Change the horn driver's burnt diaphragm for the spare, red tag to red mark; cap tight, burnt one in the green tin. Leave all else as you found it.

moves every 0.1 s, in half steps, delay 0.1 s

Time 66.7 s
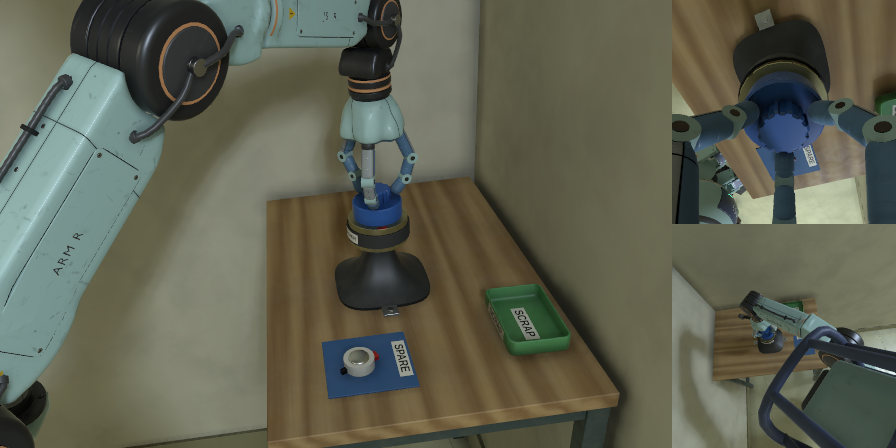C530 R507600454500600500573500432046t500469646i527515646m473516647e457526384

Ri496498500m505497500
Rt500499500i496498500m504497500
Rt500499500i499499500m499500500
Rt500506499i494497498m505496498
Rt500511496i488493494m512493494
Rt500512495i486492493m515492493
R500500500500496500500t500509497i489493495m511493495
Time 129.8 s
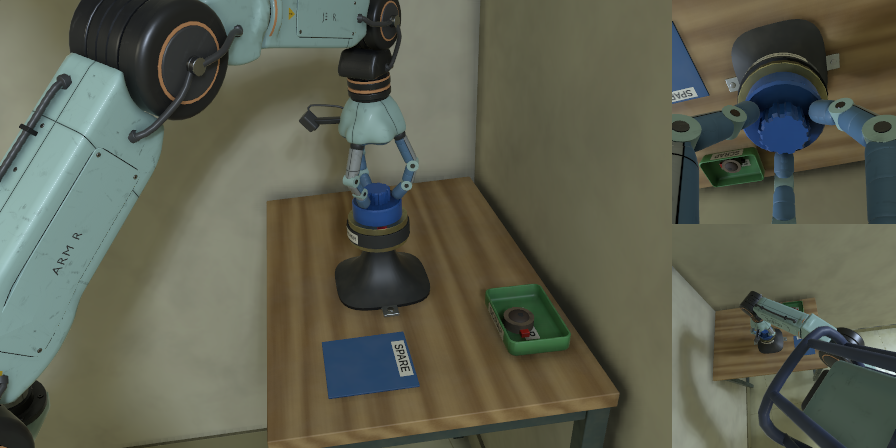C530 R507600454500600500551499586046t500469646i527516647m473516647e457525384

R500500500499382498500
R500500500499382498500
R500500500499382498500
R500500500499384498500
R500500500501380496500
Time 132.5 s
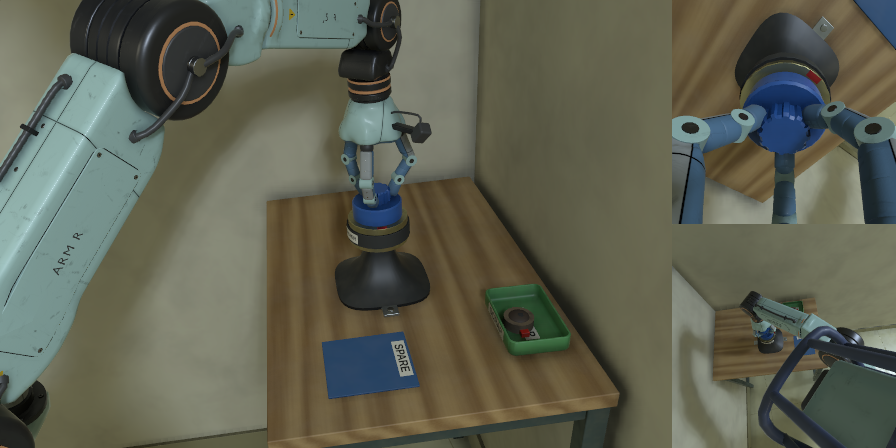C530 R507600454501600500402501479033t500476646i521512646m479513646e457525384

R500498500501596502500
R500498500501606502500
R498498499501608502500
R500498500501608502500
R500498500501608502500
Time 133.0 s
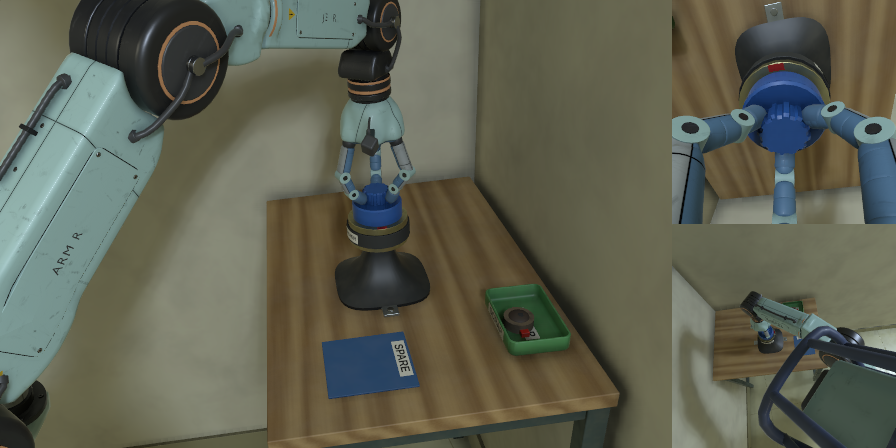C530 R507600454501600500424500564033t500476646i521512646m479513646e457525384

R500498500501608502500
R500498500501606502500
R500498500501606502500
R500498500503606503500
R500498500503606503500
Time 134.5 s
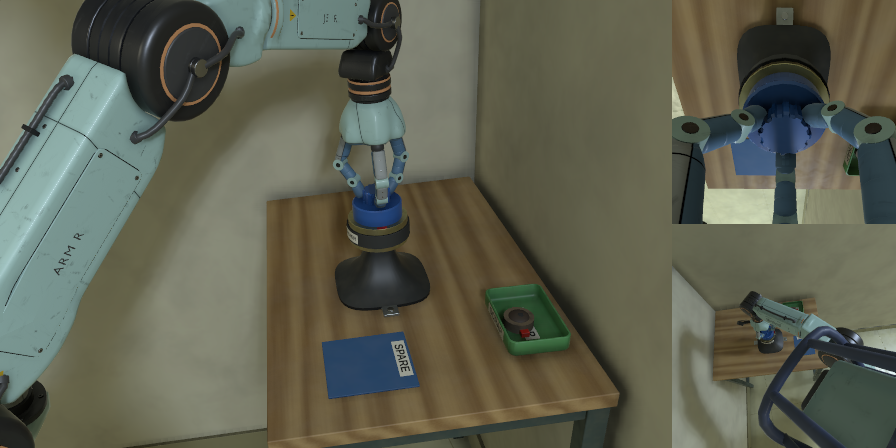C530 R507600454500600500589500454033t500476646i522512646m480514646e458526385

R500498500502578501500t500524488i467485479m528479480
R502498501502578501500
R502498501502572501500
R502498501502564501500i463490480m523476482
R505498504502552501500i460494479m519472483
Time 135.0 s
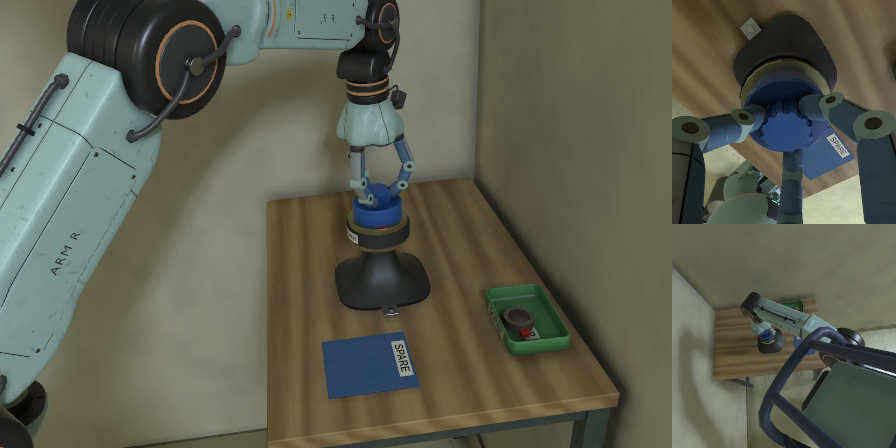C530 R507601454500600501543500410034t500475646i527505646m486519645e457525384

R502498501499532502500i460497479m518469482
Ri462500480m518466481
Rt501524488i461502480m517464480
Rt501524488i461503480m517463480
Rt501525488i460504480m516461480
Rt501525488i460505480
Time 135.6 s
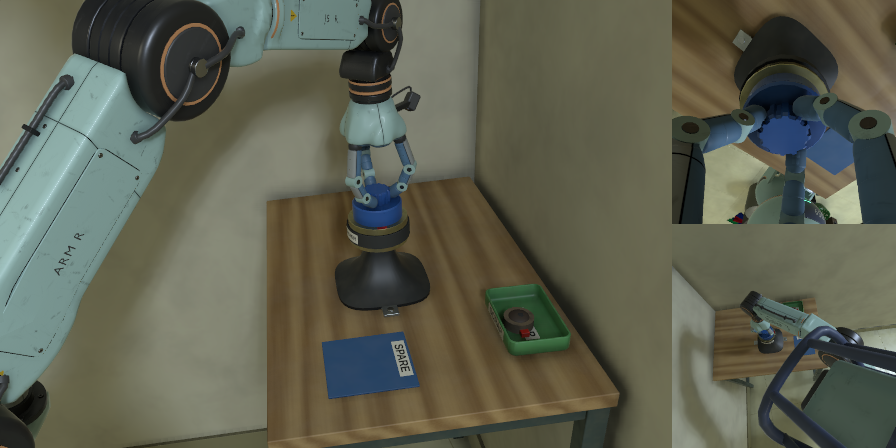C530 R507601454500600500527500404033t500476646i524503645m486521645e458526384

Rt501513495i477501492m510478492
R499496498t500499500i500499500m501500500
R501494498t500498500i502501500m498501500
R500494500t500496500i503503500m496502500
R498486499t500491500i508509500m488503500
R498474499t500477500i519519500m475507501
R496450493503500497500t500469500i524523500m468509501
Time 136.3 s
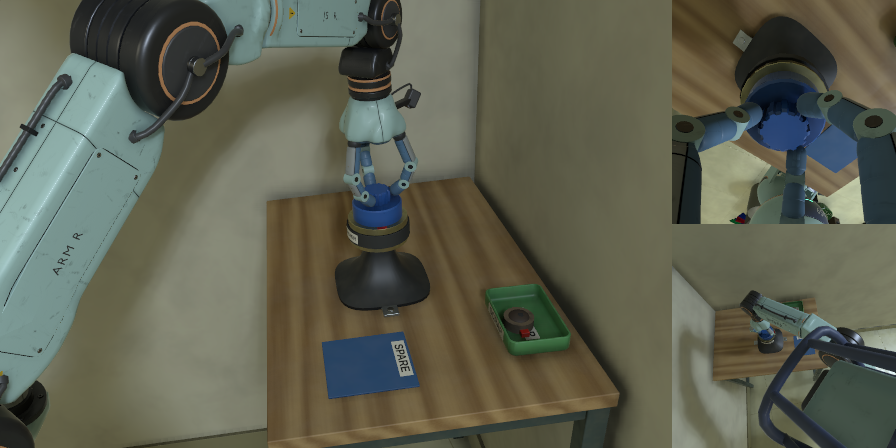C530 R507599454500600501525501403044t500470647i529506646m481523646e457525384

R490424485508500492500t500464500i528524500m465512500
R477408471522500481500t500469500i526519500m469512500
R466414457540500469500t500479499i518513500m479509500
R455424444548500461500t500491499i511508499m487505499
R448440434548502463500t500496499
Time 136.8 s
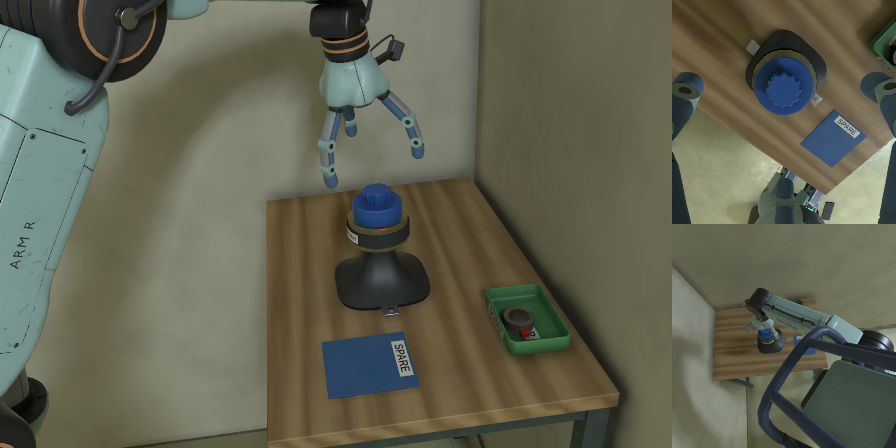C530 R503580449514598517526513404138t500421647i567537647m434539647e447510367

R447460436539500471500t500498500
R453478443526500482500t500499500
R464488457513500491500
R476494473
R488498484501500498500
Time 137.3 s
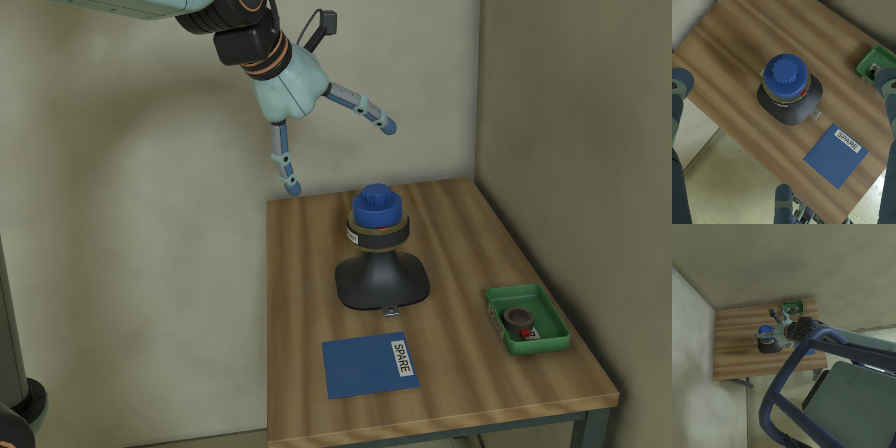C530 R491570435536582545531534411142t500418646i571541646m429541647e428497334

hold
hold
hold
hold
hold
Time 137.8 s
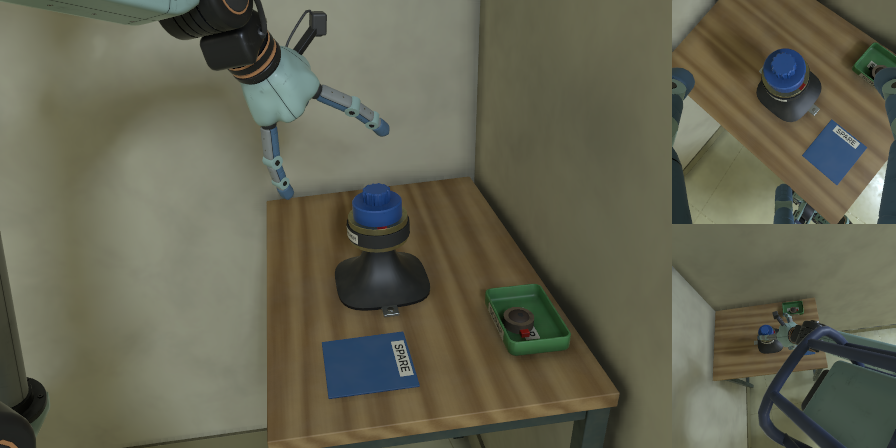C530 R490570433537581545532534412142t500418646i571541646m429541647e426497331

hold
hold
hold
hold
hold
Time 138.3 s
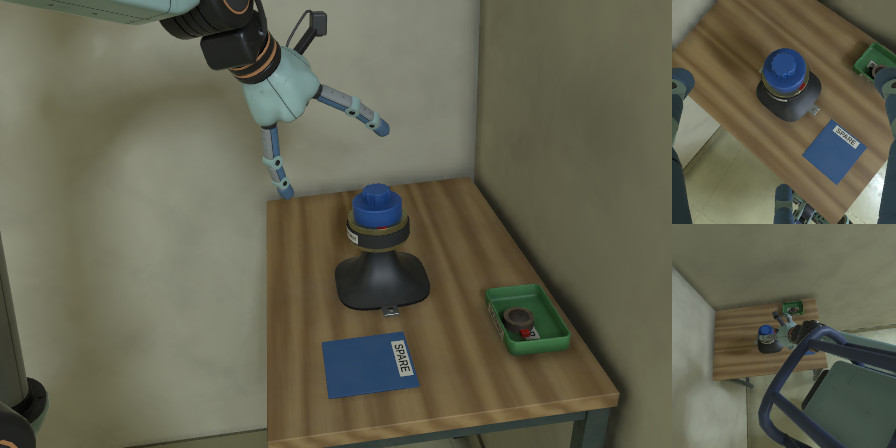C530 R490570433537581545532534412142t500418646i571541646m429541647e426497331

done
